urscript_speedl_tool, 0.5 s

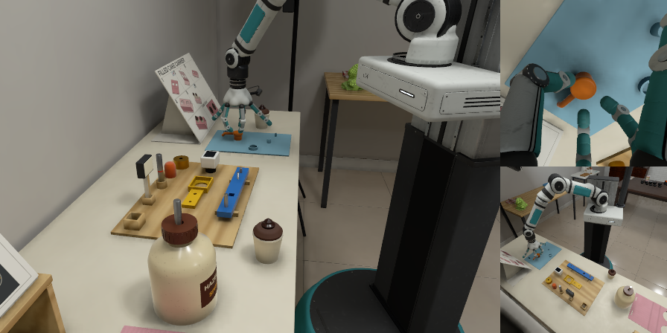R -40 463 1319, 0 100 0, -30 0 -95, 46, tips 0 -30 146, 113 -37 129, 18 25 146, -19 26 146, -110 -36 132. Base. Camera 519, 1 43 90, 100 -1 0

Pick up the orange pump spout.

speedl(in_tool([0.001, 0.000, 0.034, 0.00, 0.00, 0.00]), a=5)
rq_move(195)
set_thumb([0.000, 0.009, 0.001])
set_index([0.001, -0.001, 0.000])
set_middle([-0.006, -0.007, 0.001])
set_ring([0.006, -0.007, 0.001])
set_little([0.000, 0.000, 0.000])
set_base([0.000, 0.000, 0.000])
